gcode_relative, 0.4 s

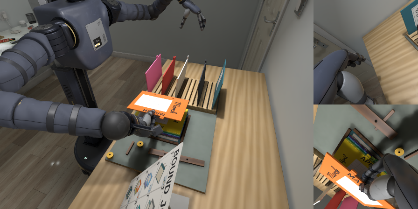R 476 -283 129, 5 99 -10, 11 -10 -99, 0, tips 15 40 124, 20 54 125, 7 52 125, -10 41 58, -19 35 59. L 514 325 249, 0 0 -100, -100 0 0, 96, tips 15 12 123, 21 -106 124, 4 -106 125, -12 -107 122, -28 -104 102. Base. Camera 634 -723 578, -23 72 -65, 96 29 -2

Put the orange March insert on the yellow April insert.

T1 G91 G1 X1.1 Y6.4 Z-14.8 A0.6 B0.0 C0.2 S0.0
